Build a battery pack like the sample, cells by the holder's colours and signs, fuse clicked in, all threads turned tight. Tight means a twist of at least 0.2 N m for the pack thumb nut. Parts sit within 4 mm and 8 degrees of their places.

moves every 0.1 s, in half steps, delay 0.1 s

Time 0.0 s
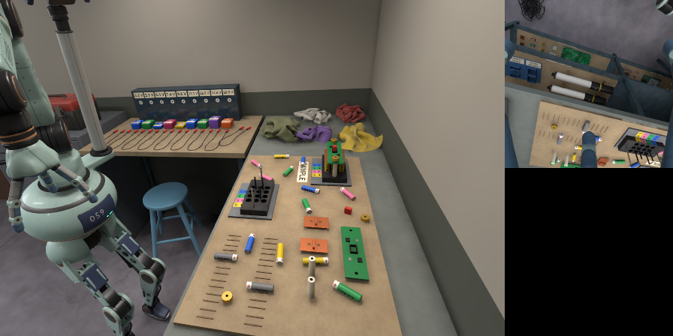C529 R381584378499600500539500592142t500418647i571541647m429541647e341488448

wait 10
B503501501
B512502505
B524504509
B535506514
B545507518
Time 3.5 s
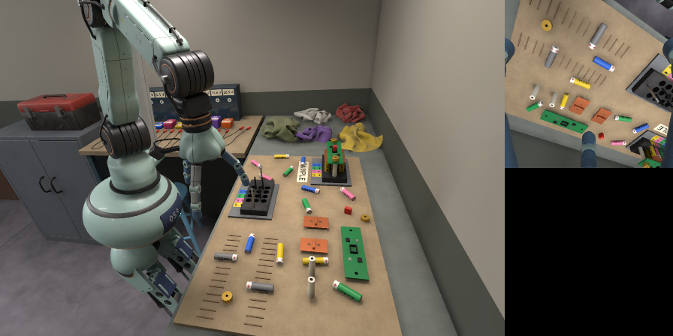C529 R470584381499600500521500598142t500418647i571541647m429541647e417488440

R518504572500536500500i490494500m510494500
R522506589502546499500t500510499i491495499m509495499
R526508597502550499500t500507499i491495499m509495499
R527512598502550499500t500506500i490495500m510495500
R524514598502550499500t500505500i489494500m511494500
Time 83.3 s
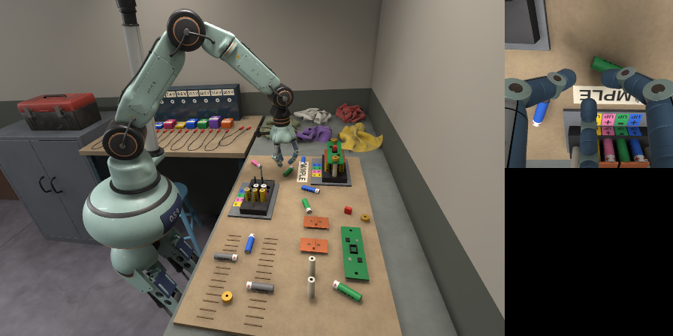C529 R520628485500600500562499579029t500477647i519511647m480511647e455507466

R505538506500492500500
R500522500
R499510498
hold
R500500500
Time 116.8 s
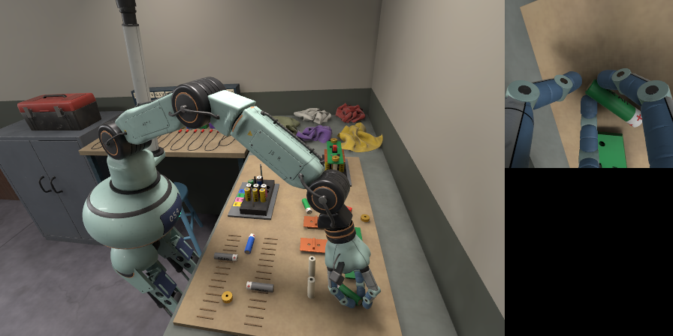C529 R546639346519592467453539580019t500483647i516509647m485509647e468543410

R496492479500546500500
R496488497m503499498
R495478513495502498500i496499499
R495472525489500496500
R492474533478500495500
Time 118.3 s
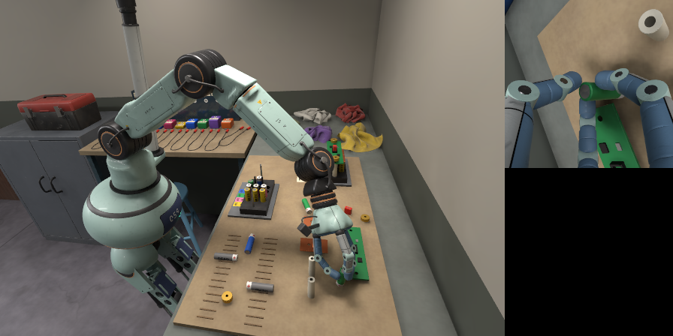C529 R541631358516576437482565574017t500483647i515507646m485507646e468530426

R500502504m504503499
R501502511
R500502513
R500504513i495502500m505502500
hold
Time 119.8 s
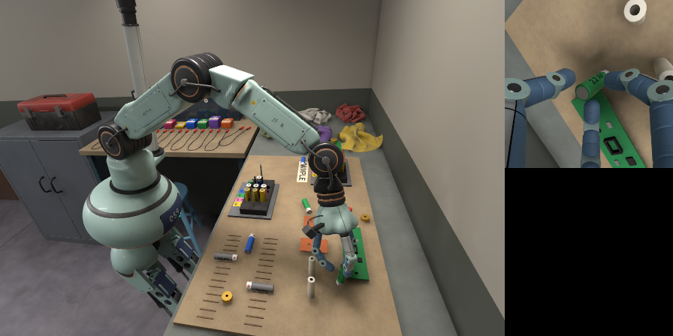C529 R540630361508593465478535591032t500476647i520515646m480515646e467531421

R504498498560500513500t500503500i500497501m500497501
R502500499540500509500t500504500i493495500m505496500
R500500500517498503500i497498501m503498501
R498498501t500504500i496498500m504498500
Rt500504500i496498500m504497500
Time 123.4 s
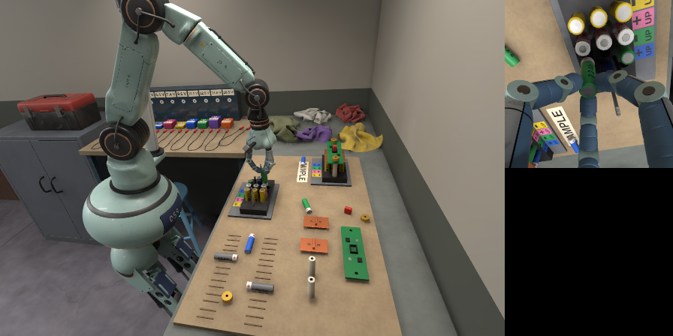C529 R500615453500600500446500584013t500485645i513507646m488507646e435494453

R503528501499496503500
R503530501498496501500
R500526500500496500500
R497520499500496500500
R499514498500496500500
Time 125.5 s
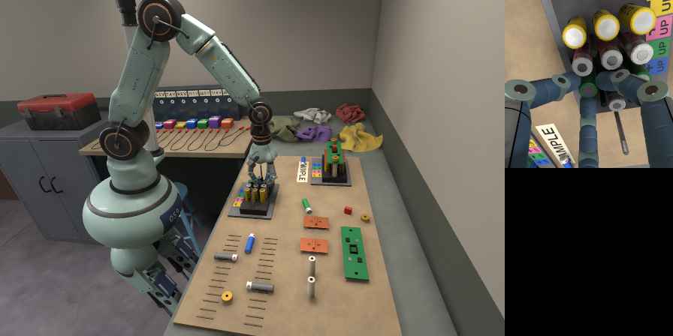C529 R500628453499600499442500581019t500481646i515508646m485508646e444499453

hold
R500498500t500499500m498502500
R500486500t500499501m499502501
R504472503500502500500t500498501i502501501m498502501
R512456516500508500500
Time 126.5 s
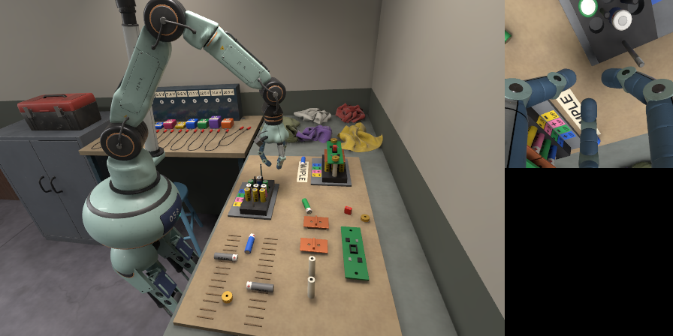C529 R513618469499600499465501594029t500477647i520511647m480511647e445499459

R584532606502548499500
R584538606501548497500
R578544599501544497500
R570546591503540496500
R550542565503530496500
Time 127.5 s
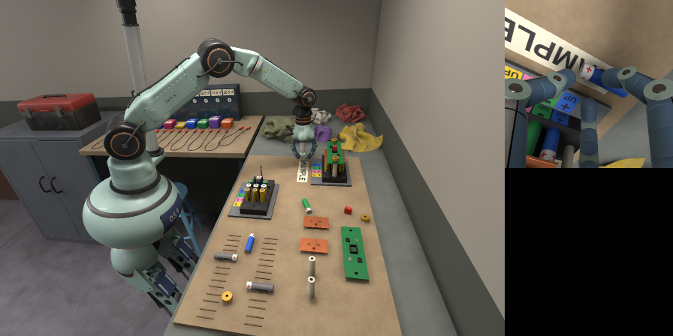C529 R541636504500600500520500598030t500477647i520512647m480511647e470529478

R500500500
hold
R499504498
R496524491500502500500
R492542484t500505500i495497500m504498500
R494534487
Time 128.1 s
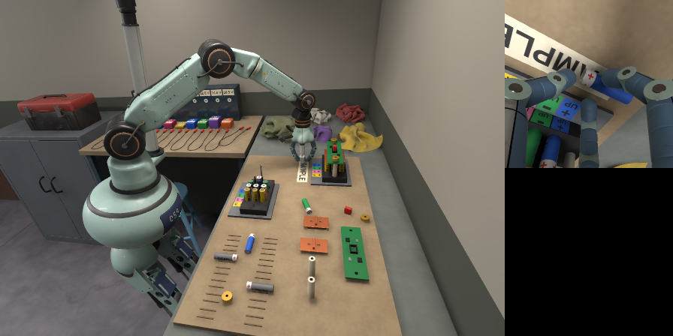C529 R540639503500600500520500598030t500477647i520512647m480511647e471529478

R497516495t500505500m504497500
R499504498t500503499i496498499m504498499
Rt500502499
Rt500501500i499499500m502499500
R500498500
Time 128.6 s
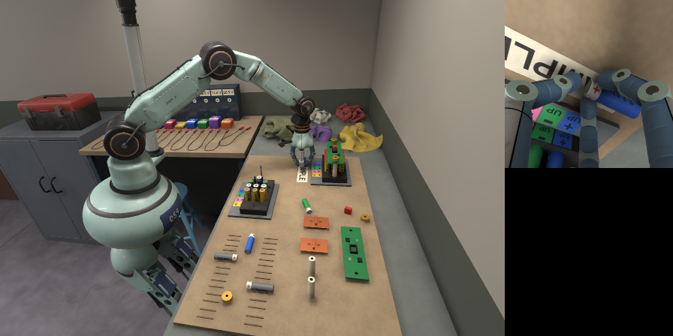C529 R540642502500600500520500598019t500483646i516509647m484509647e472530478

R503482505
R504466513i498499499
R504460521494500501500m502500499
R504466527486500503500i497500499
R507474537472500507500i497500499
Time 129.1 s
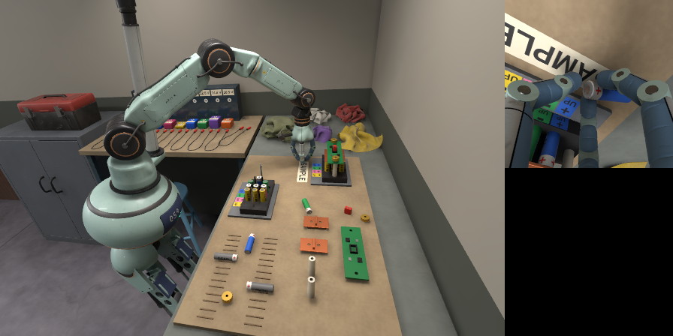C529 R540635505500600497521503598019t500483647i516508647m484508647e470529479

R509484540458500510500m503500499
R510490542455500509500
R510494542459500507500i497500499
R510498542475500504500
R507504541
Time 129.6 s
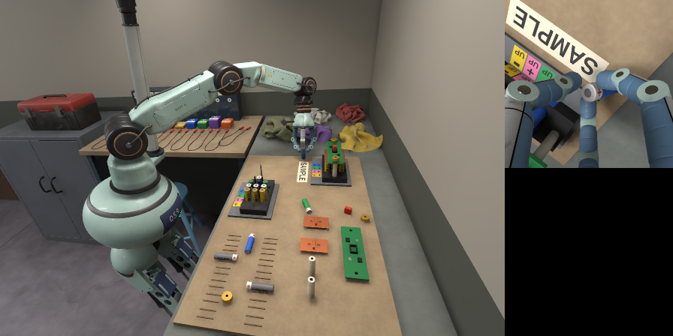C529 R542631515492593463519538591018t500483647i516508647m484508647e473548495

R504506525498500501500
R502504508i497501499
Ri496501499
R500502500m504501499
Rt500494500i502504500m498504499
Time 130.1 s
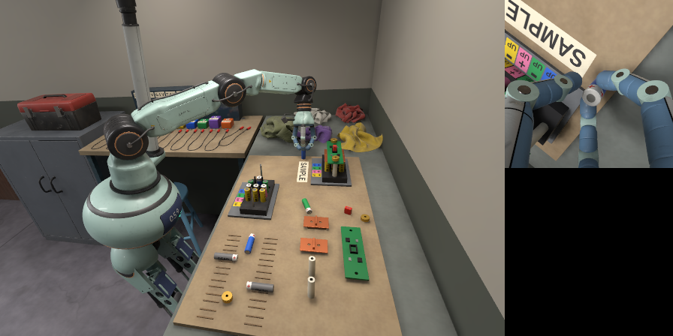C529 R543631519492592462519539590018t500483647i515508646m484508647e474559500

R500500500t500493500i504505500m496505499
R500498500504500500500i505505500m496505499
R501494502522500496500t500497500m496503500
R501490502542500490500t500501500i500498500m499499501
R497488499551500490500t500505499i495495498m504496499
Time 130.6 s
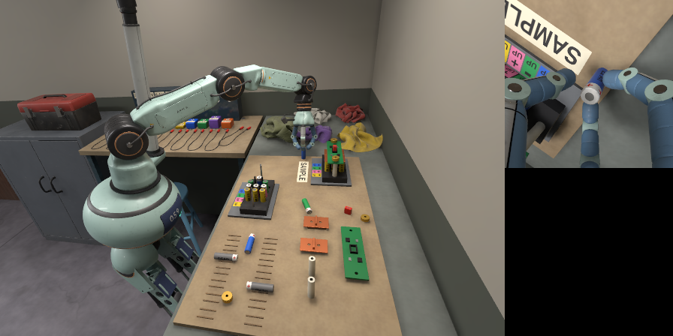C529 R544631520494596472520529594031t500476647i520513646m480513646e474553498

R497492499548500489500t500505500i497497500m502497501
R500496500530500494500t500505500i497498500m503497500
R502498499513500498500t500504501i498498501m503498501
Rt500505500i497498500m504498500
Rt500503500i496498500m504498500
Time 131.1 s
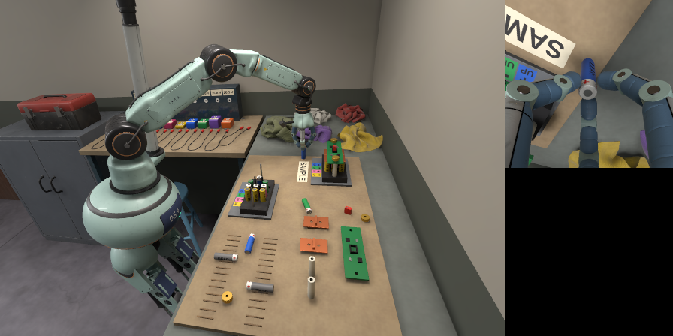C529 R543630521500600500520500598019t500483647i516509646m484509647e470534487

Rt500503499i497498499m503498499
Rt500506497i493496497m507495496
Rt500507496i492495495m509495495
Rt500507497i492495496
Rt500507497m509495496
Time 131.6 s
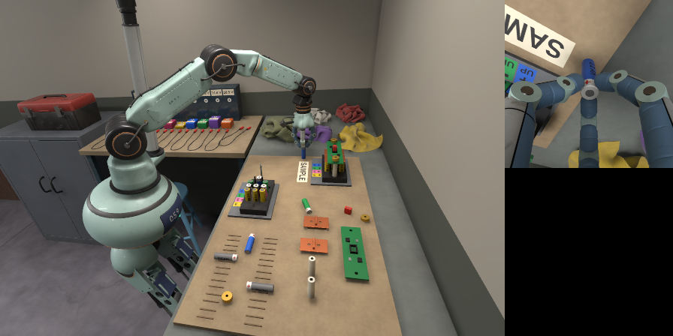C529 R543630521500600500520500598013t500486646i513507646m486508646e471534487

R498498501
R496488497500504500500i492496496
R491476491500512500500
R474462470500536500500
R455452451500562500500i491495495m509494495
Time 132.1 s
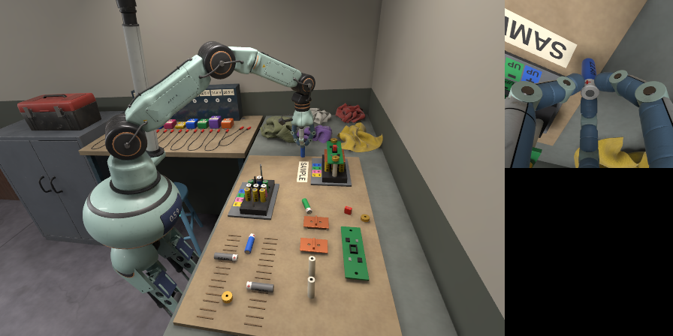C529 R542626519500600500528500596013t500487646i513508646m486508646e469531486

R440442434500580500500t500507497m510494495
R429440424501590502500t500508496i489494494m511493494
R424440419501596502500t500509496m512493493
R423442418499598503500
R423446418499596503500
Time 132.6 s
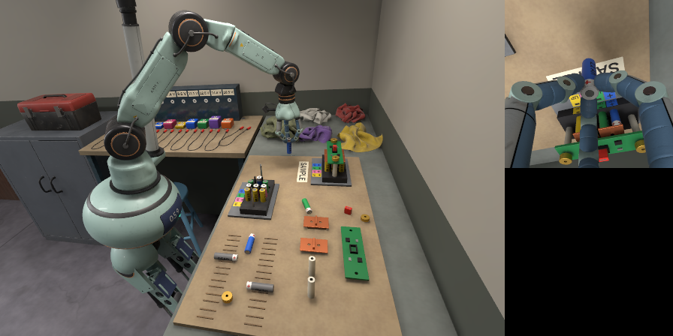C529 R524611500501600500588499547013t500487646i513507646m486508646e454508473

R422452414499596503500
R421458412501598502500
R420466410501598502500
R417482409499596503500
R419504413499596503500
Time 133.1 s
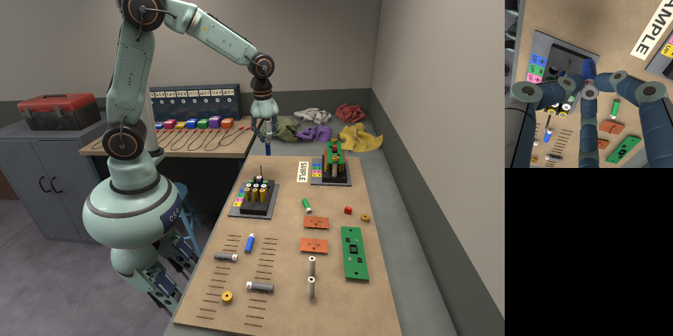C529 R503600476501600500591499459013t500487646i513507646m487508646e432492460

R432536426501592502500
R453560445501582502500
R474562470499558503500
R490552489498532501500
R496534497498514501500
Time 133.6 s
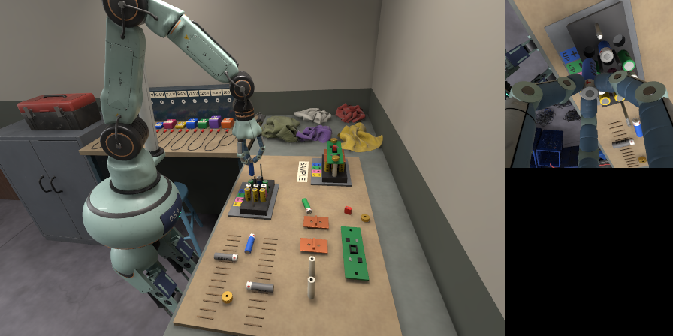C529 R489613462500600500541500409013t500487646i513507646m487508646e426489455

R499518498
hold
hold
hold
R501516502
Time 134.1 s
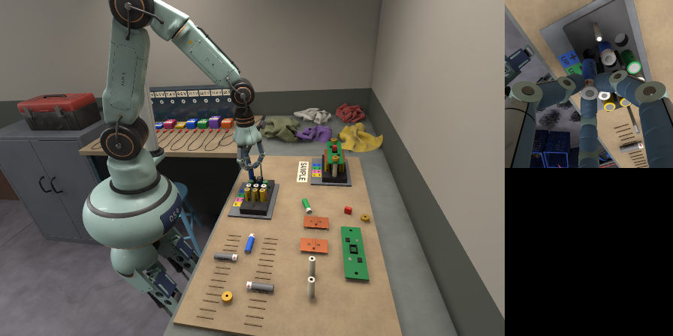C529 R489615461500600500539500408013t500487646i513507646m487508646e428490455

R504530503499500498500
R504532503
R501526502
R500520500
R499514498
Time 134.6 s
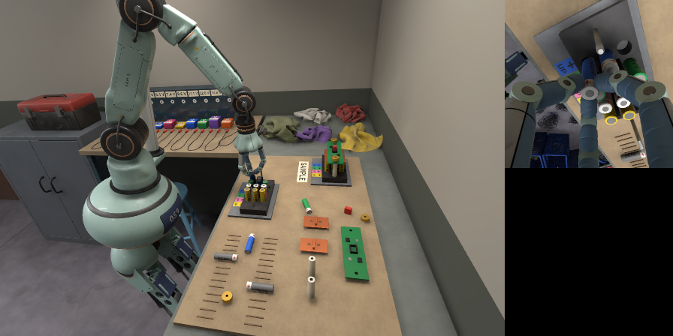C529 R489622462500600499539499408013t500487646i513507646m487508646e433492456

R500508500
R500506500
hold
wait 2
Rt500504498i495496497m506497497
Rt500500501i499500500m501500500
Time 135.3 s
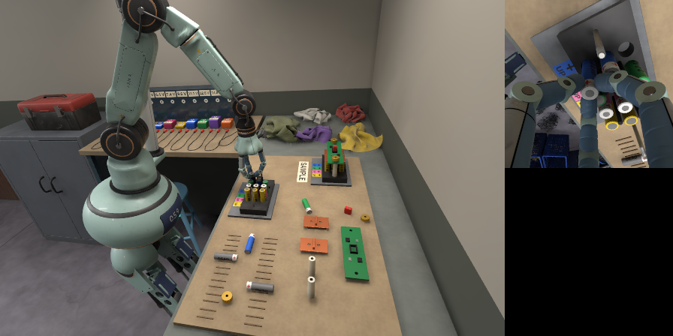C529 R489624462501600499539499408013t500487646i513507646m487508646e434493456

Rt500498500i502501500m498501500
Rt500496500i503502500m496502500
Rt500493499i505503500m495503500
hold
Rt500496500m498501500
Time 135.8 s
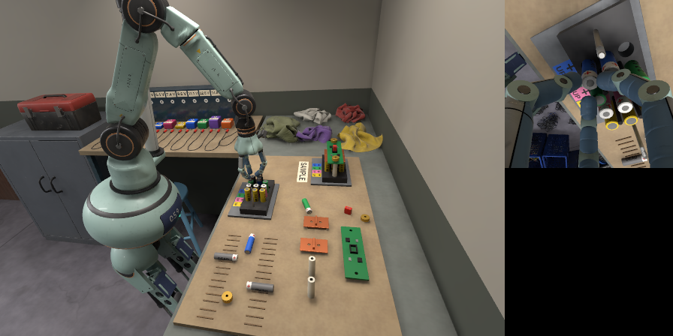C529 R489624462501600499539499408021t500482646i516509646m483510646e434493456

hold
R500492500t500498500i501501500m499500500
R500480500
R518466491502504499500t500499500
R548456476502510499500
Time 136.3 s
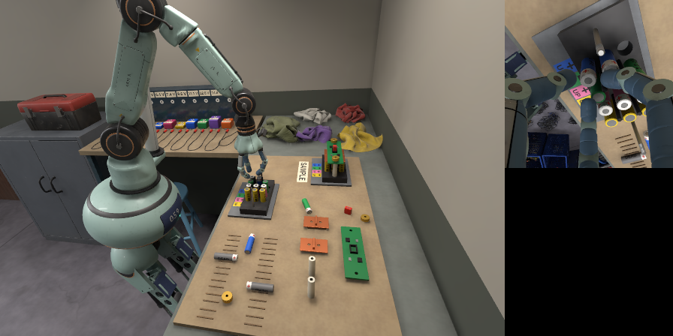C529 R489622462501600499539499408029t500477646i519511646m480511646e433492456

R581462460501516502500
R607484449499520503500
R617508444498522501500
R618528441499522498500
R607548447499520498500
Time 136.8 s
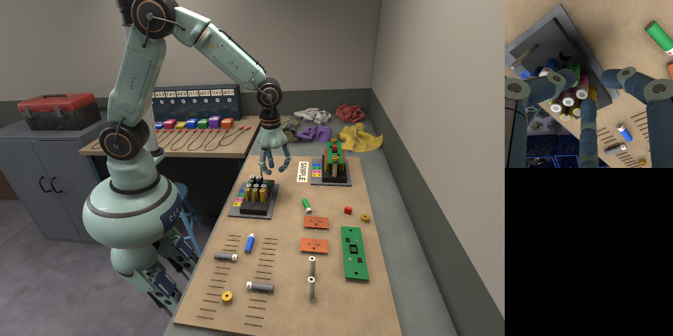C529 R512615451500600500524500403029t500477646i519511646m480511647e444498452

R591568455499520498500
R564574468499516498500
R532566484499510498500
R512548496
R503528501499502498500
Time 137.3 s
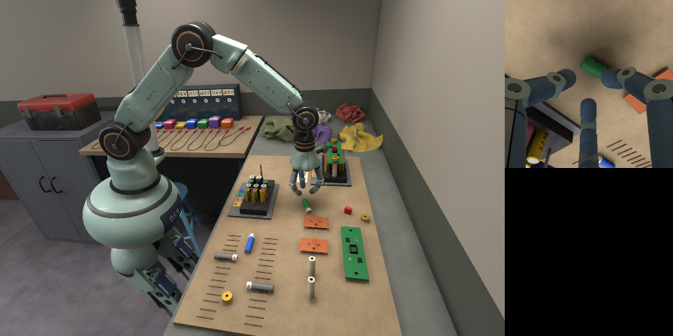C529 R532632440499600500509500400029t500477646i519511646m480511647e464516448

R500514500
hold
hold
hold
R499524512500496500500
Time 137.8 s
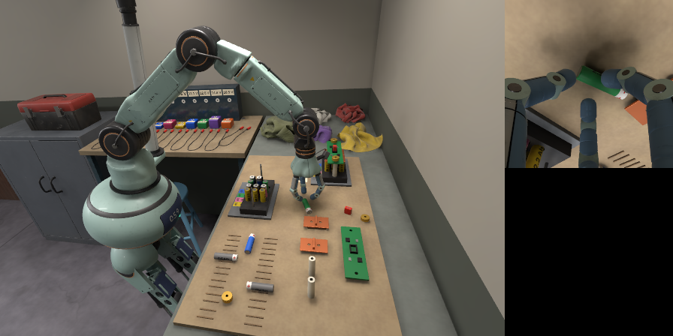C529 R533636440500600500508500400029t500477646i519511646m480511647e465518447

R498544519t500504500i496498500m504498500
R498536514500496500500
R500514504t500504500m504498500
R500504500t500501500m502499499
Rt500501500i498499499m503499499
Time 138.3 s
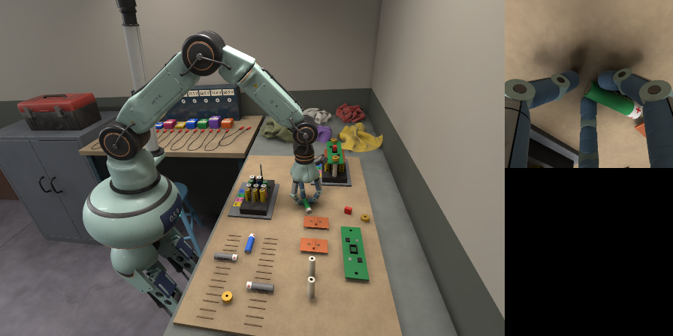C529 R533642443500600500511500401021t500481646i516510646m483509647e468521449

Rt500502500i497498499m503499499
R500498500m503499499
R500482496i498499499
R501464488502500499500t500500499
R503460479506500499500
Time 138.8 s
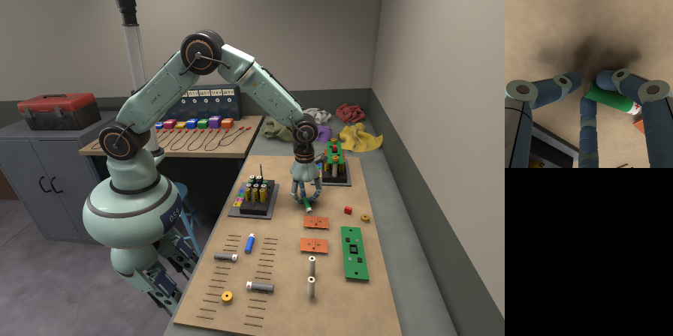C529 R533640442500600500511500401019t500483646i516508646m484508646e467520448

R504466471513500503500
R505474464529500504500
R505482460543500505500
R505488457547500504500
R505492457540500505500
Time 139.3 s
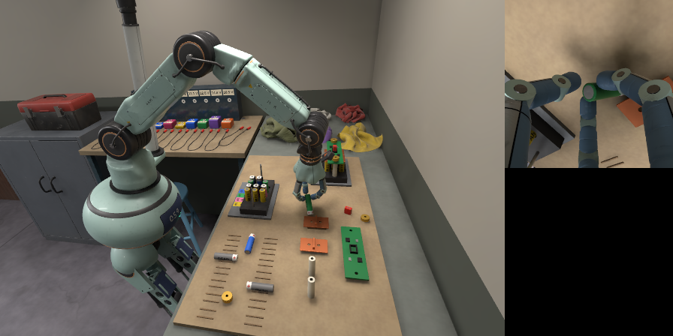C529 R533632434497597524510525404019t500483645i516508646m484508646e466520439

R505498455524500504500
R504504458
R501504475
R501502493500500500500
R500502500
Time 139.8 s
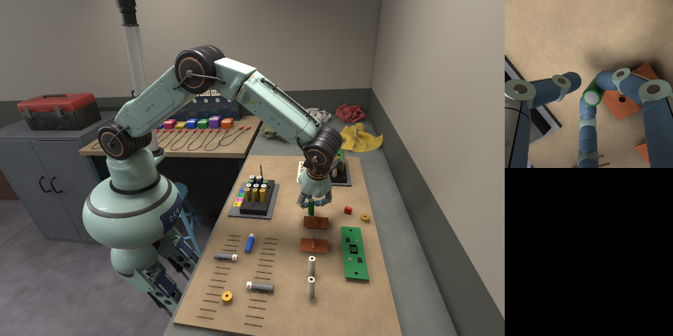C529 R534631425496592539510539408019t500483645i516508646m484508646e468527429

hold
hold
hold
R500500500m502500500
R501496502497500499500t500497501i501502500m499502500
R501494502479500497500t500494501i504504501m496504501
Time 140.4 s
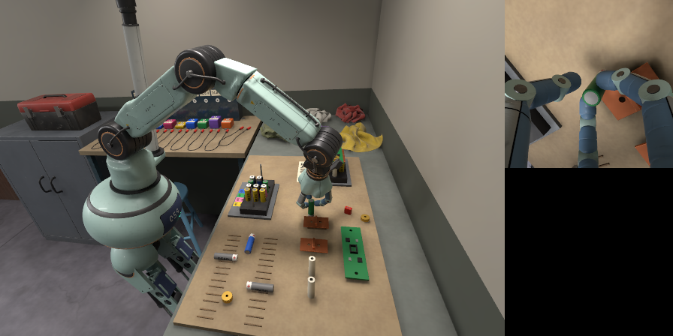C529 R534631425496592538510539408019t500482645i516508646m484508646e468527429

R501492502458500496500t500496501i502502501m497503500
R501490502448500495500
R501492502450500494500t500504500i496498500m504498500
R503496501469500495500m504498500
Rt500505500i496497500
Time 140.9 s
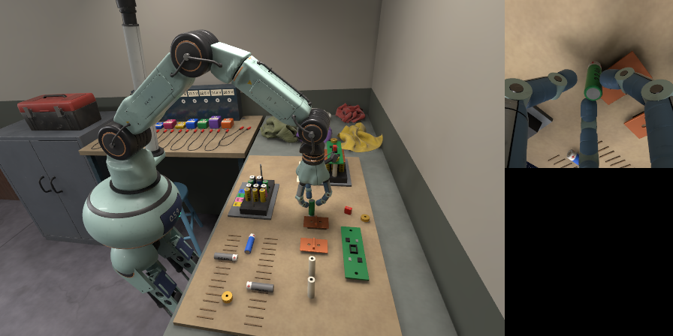C529 R535630425500600505511505401025t500479646i518510647m482510646e464519439

Rt500504500i496498500m504498500
Rt500500499i499499500m501499500
Rt500502498i495498497m505497497
Rt500505497i491495495m509495495
Rt500508497i489494494m512494494
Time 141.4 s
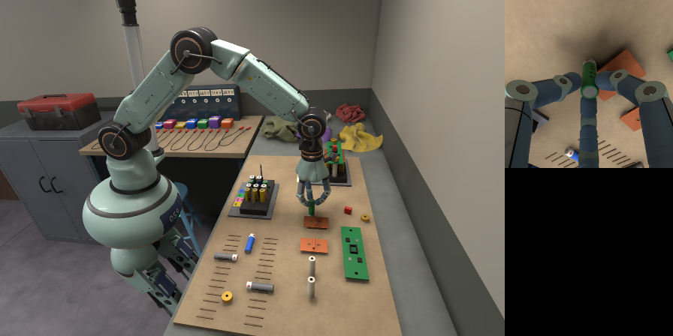C529 R535630424500600500511500401016t500483645i514508647m485508646e464518440

Ri489495494
hold
R498498501
R498486501500502500500
R493470504500504500500
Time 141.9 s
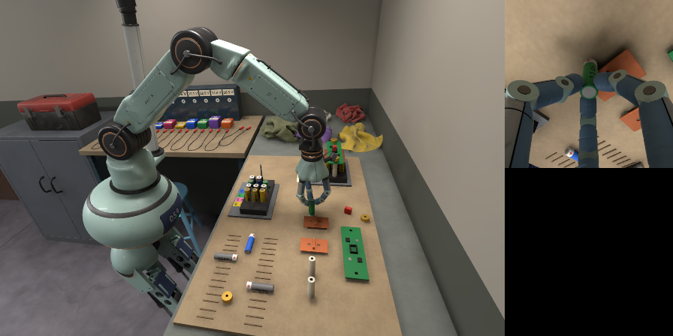C529 R535630425500600500511500401013t500486645i513507645m487507646e464518440

R473450518500508500500
R449436537500514500500
R425432555500518500500
R409438568501518502500
R401448574501520502500
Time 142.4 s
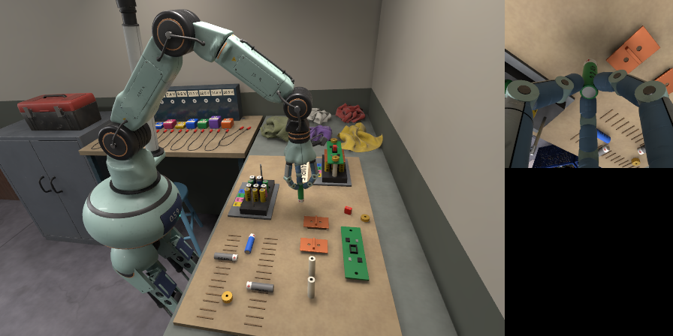C529 R525616432501600500501500400013t500486645i513507645m487507646e452505445

R399462575501522502500
R400484572501520502500
R411504564502518504500
R439524544502512504500
R470536521501508502500
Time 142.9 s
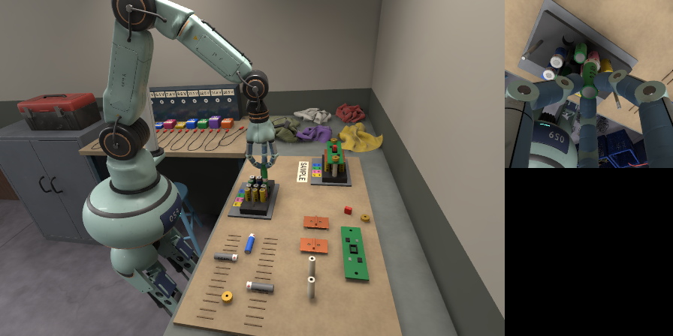C529 R498608451501600500483500402013t500486645i513507645m487507646e430491453

R490532507
R499520503
hold
R500502500i489497495m511495494
hold
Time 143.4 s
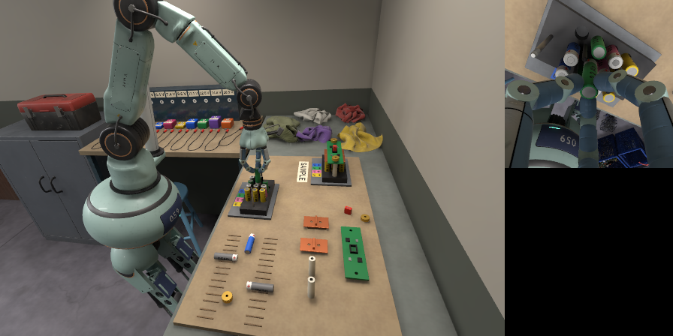C529 R495615454500600500479500402013t500486645i513507645m487507646e431492454

hold
R499514498504500498500
R497530499505500497500
R497532499
R500526500502500499500
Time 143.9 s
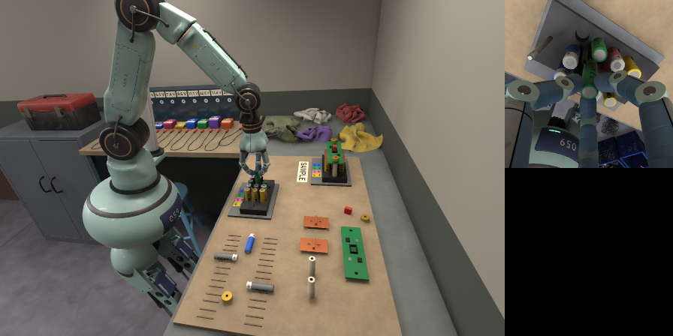C529 R494618454501600502479502402013t500486645i513507646m486507646e433492453

R500518500
R500514500
R500510500
R500508500
hold
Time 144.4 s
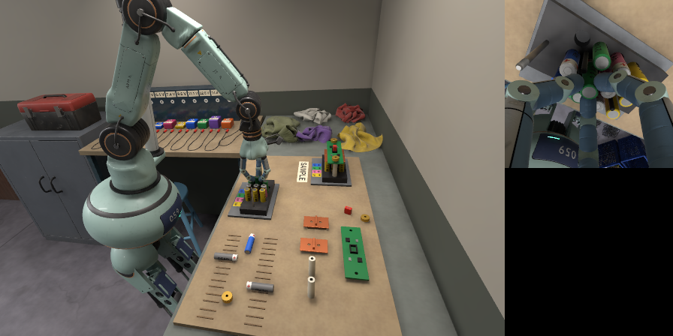C529 R494623454501600503479503402013t500486645i513507646m486507646e437494453

R500502500
Rm512496494
hold
Rt500504498i492497496m509497496
Rt500501500i497499499m503499499
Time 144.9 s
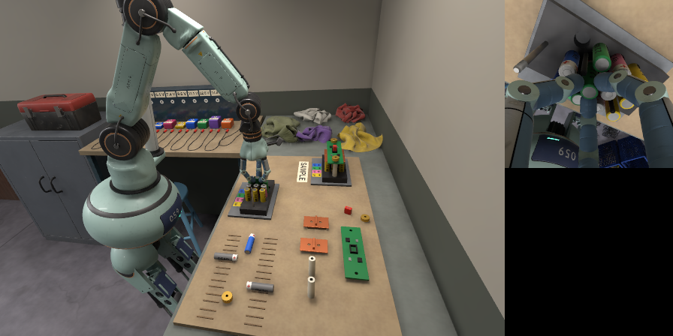C529 R494624454501600503479503402013t500486645i513507646m487507646e437494453

Rt500499500i501500500m499500500
Rt500497500i503502500m497501500
Rt500496500m497501500
hold
Ri502502500m498502500
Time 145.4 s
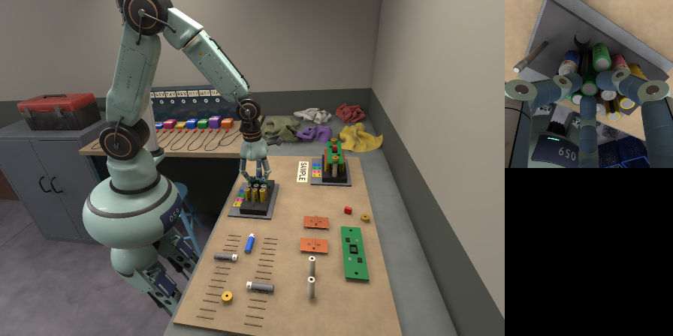C529 R494624454501600503479503402019t500483645i515509646m484508646e437494453

Rt500498501i502502501m498502500
R500498500t500496501i503502501m497502500
R500488500
R500472496i502501500
R497450477
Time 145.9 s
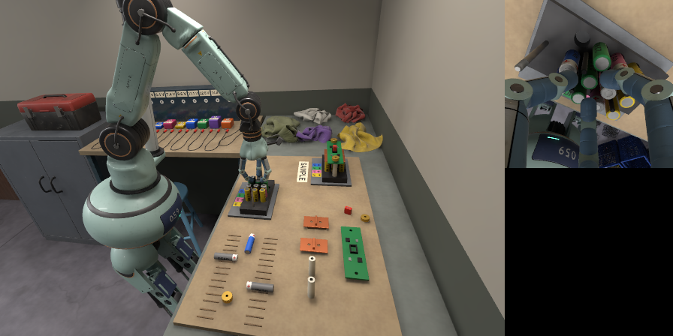C529 R494623454501600503479503402027t500478646i518511647m481511646e436494453

R494438452498502501500m500501500
R489448419
R486466391498502501500
R484492378498504501500
R485514376496504502500
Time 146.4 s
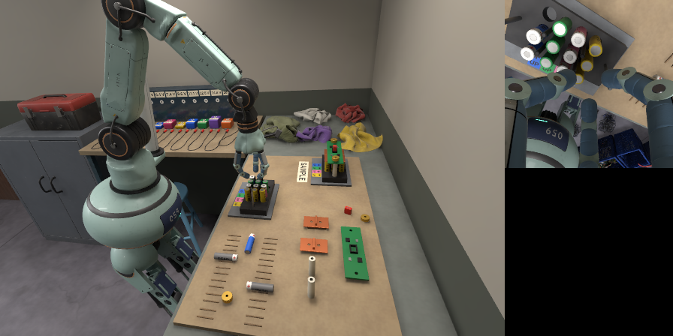C529 R492610437501600502478503402029t500477646i519511646m480512646e427490449

R486538382
R488560390496502502500
R490578413496504502500
R491586437
R494576465
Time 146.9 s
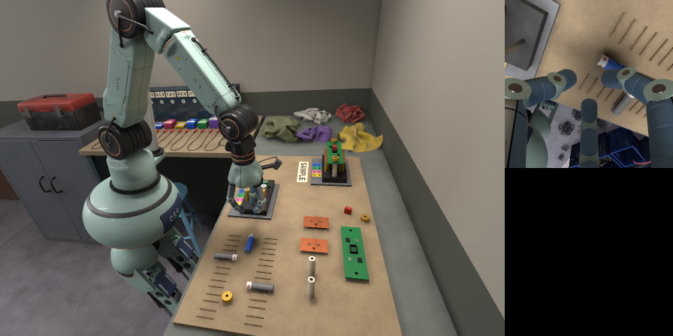C529 R488624406500600501475501403029t500477646i520512646m480512646e439498434

R497558486
R501536497
R501520502
hold
R500502500
